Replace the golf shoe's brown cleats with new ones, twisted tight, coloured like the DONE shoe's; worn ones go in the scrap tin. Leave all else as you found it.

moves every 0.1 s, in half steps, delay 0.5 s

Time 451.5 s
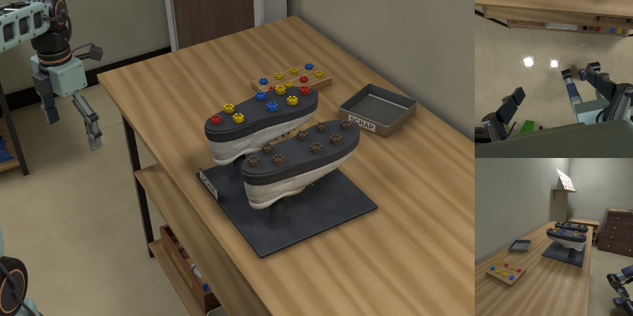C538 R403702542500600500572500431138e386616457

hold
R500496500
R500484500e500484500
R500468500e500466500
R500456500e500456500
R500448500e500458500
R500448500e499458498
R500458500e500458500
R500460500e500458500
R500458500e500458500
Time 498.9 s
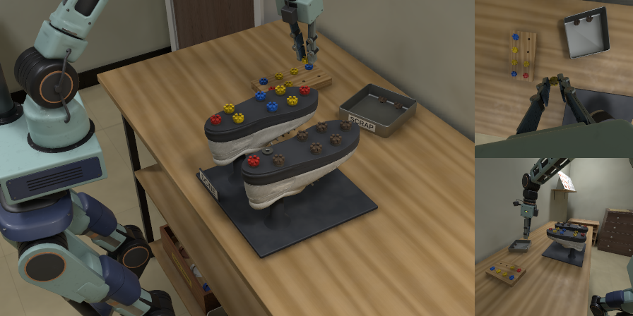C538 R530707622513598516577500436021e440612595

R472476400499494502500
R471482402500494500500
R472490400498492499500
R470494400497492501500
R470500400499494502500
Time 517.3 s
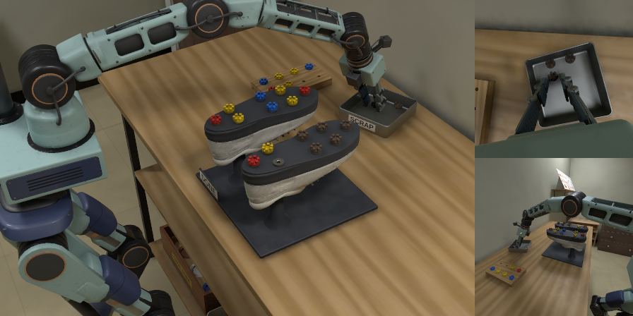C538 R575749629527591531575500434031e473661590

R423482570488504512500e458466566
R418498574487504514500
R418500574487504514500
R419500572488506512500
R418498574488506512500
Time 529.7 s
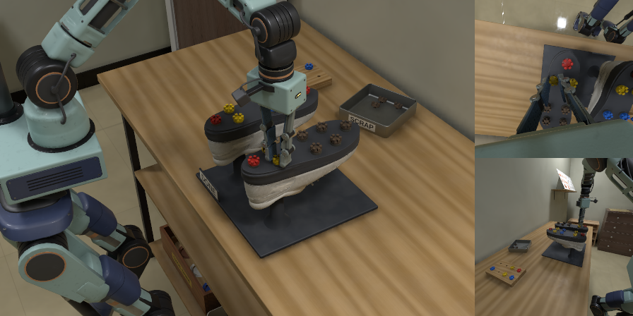C538 R507703518500600500422500563022e453620587

R497502501
hold
R500500500
hold
R502492501
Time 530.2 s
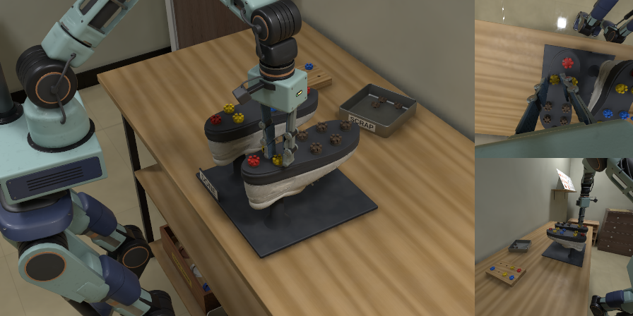C538 R508701518500600500422500563031e453619586

R505480503500502500500
R525476512500506500500
R557486525500512500500
R576496531500516500500
R574502531500516500500
R557502525501512498500
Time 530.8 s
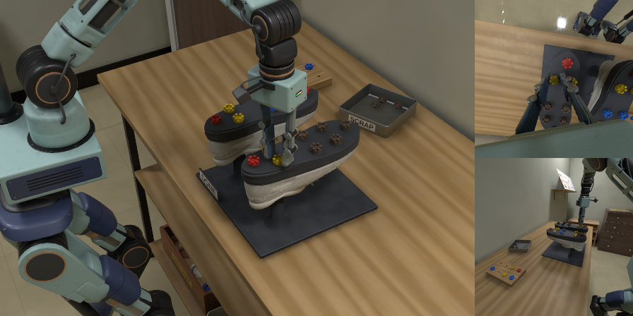C538 R508701518500600500422500563031e453619586

R536502517501508498500
R518500509
R507500503e505508503
hold
hold
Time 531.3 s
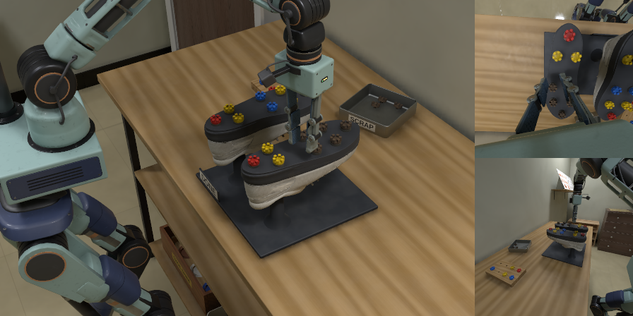C538 R522698524499600500430500571031e458625585

hold
hold
R500512500500502500500
R498522499
R500524500
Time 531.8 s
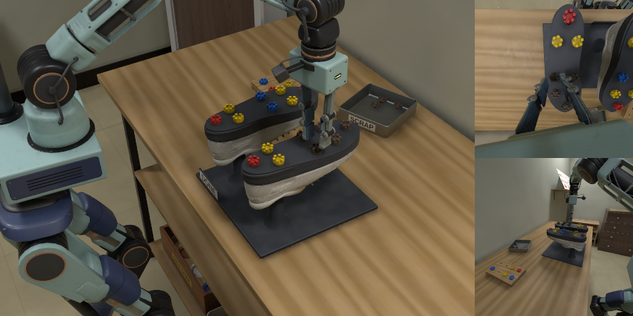C538 R527698527500600500432500573031e460628584

R500518500
hold
hold
hold
R500500500500500500469
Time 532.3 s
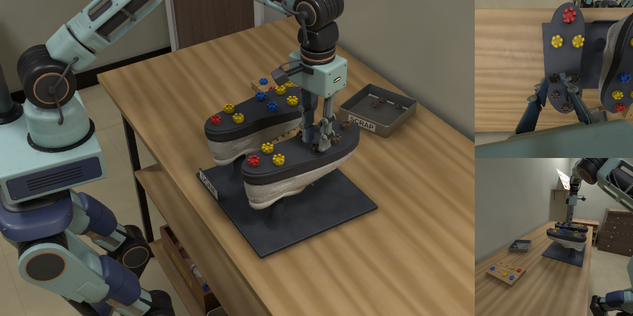C538 R527700527500600500433500574031e461628584

hold
hold
hold
hold
hold
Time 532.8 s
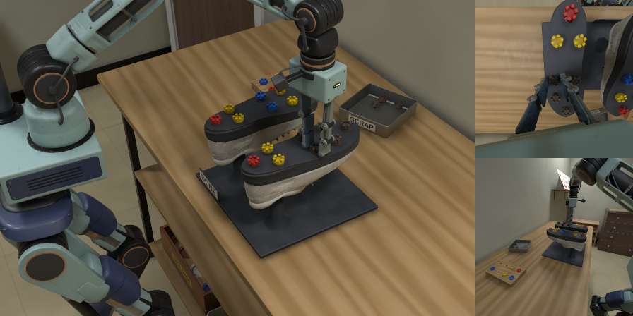C538 R527703527500600500433500574031e461629585

hold
hold
R500500500500474500500
R500500500500444500500
R500500500500416500500
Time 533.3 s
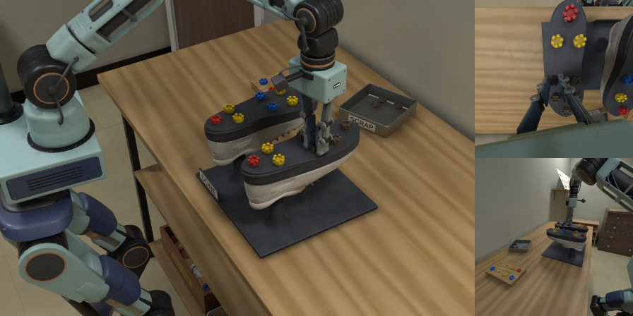C538 R527703527500600500433500574021e461629585

R500498500501400498500e488480488
R500498500501392498500
R500498500501390498500
R500498500500392500500
R500498500500390500500e487480481
R498498499501392498500
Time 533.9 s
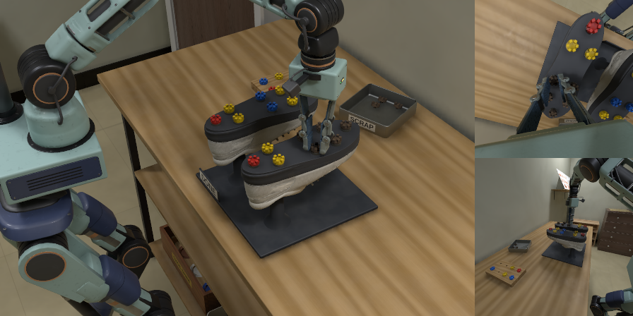C538 R527703527500600500407500536021e460626583

R498498499501392498500
R498498499501390498500e488482479
R498498499500390500500
R498498499500390500500
R498498499500392500500
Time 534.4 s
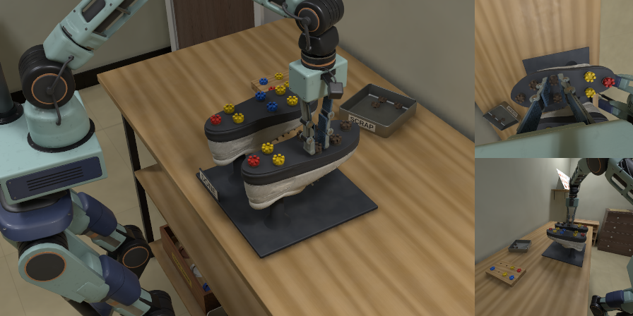C538 R527702527500600500421500439021e456621578

R498496499502392501500
R498496499502390501500e493490477
R498496499501392498500
R498496499501396498500
R499498497500414500500
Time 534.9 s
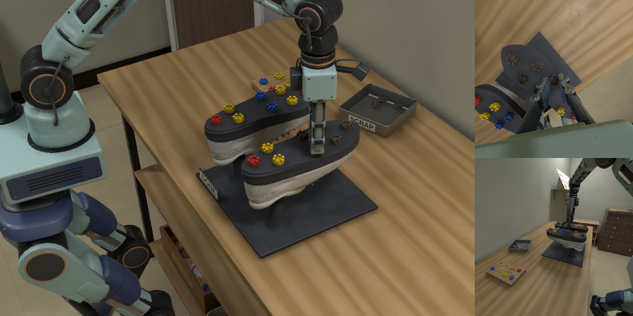C538 R527702527500600500511500401021e453616572

R501500498500438500500
R501494503500466500500
R499490497
R500492500
hold
